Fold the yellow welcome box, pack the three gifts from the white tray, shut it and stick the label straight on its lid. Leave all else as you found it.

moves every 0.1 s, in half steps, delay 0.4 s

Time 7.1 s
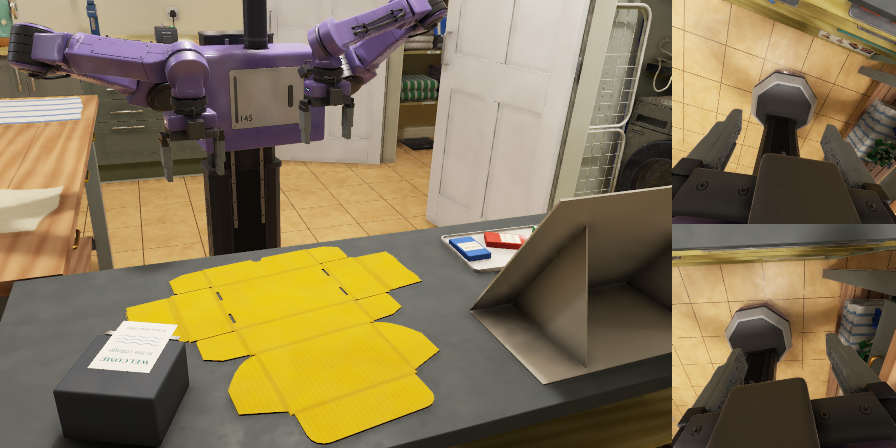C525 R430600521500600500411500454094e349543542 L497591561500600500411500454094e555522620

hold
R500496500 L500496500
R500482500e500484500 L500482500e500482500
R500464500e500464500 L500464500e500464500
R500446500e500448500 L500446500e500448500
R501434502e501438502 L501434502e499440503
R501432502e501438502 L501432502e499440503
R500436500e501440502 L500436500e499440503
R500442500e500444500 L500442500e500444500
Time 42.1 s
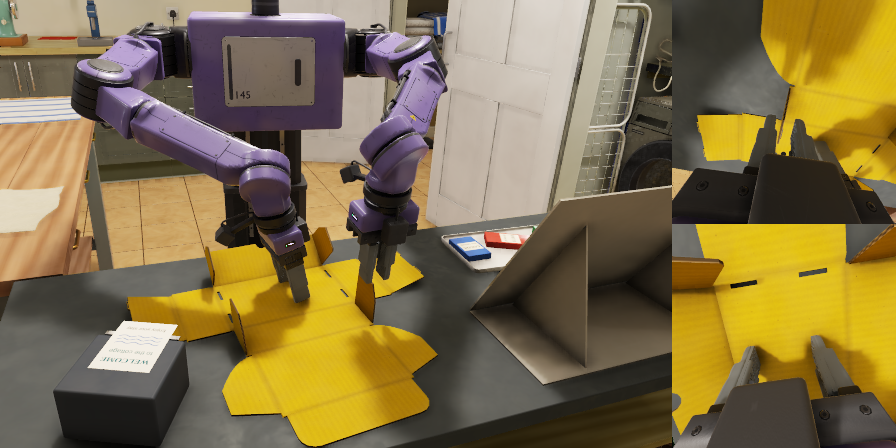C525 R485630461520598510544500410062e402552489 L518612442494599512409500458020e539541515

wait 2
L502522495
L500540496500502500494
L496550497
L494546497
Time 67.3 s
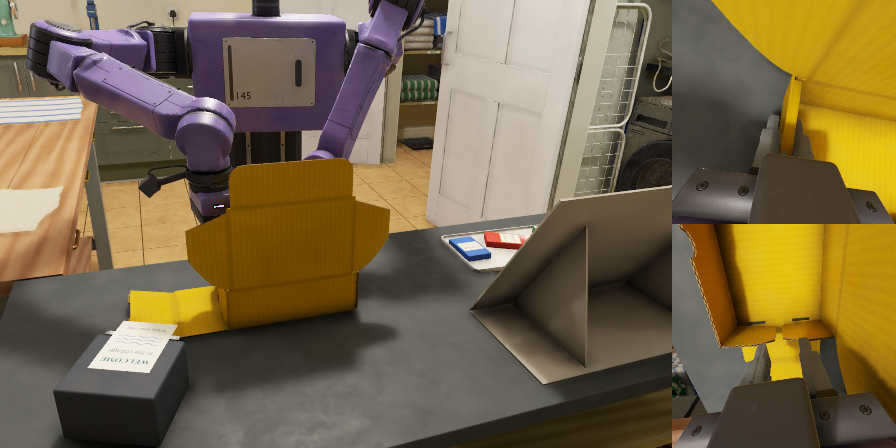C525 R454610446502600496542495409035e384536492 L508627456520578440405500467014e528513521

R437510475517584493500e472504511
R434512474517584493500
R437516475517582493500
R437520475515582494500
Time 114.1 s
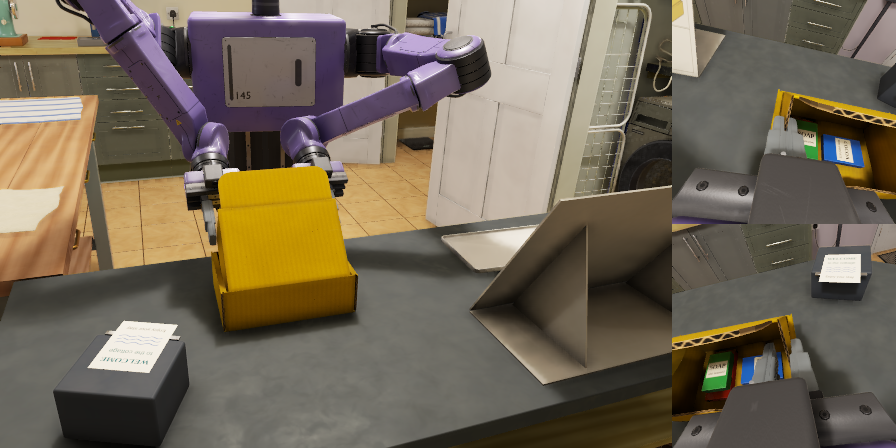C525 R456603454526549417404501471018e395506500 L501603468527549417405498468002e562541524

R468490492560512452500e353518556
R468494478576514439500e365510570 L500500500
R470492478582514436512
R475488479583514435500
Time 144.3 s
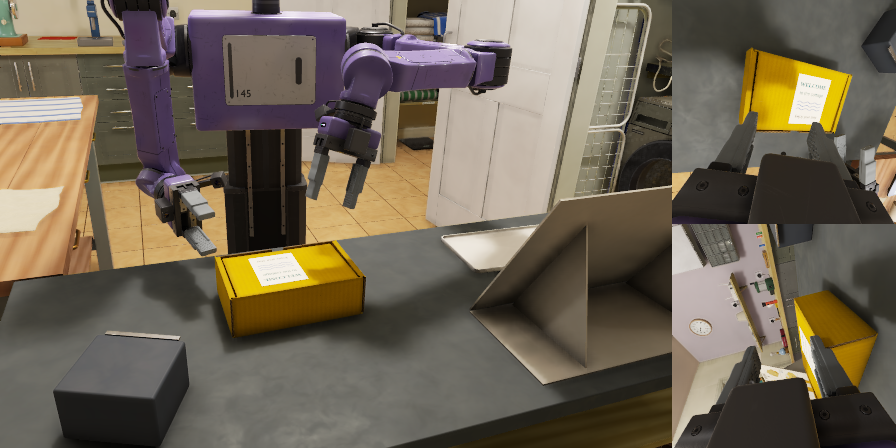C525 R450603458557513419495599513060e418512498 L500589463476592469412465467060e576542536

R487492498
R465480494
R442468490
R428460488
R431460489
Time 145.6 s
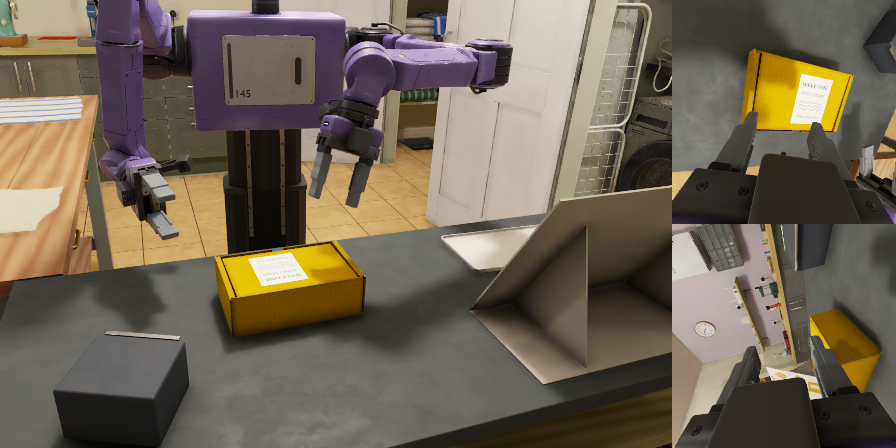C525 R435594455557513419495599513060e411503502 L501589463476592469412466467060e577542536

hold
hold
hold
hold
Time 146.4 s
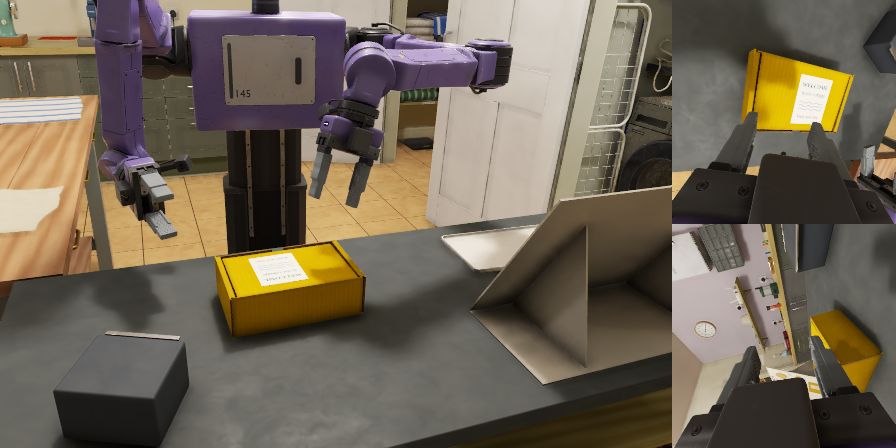C525 R434594455557513419495599513060e411503502 L501589463476592469412466467060e577542536

done
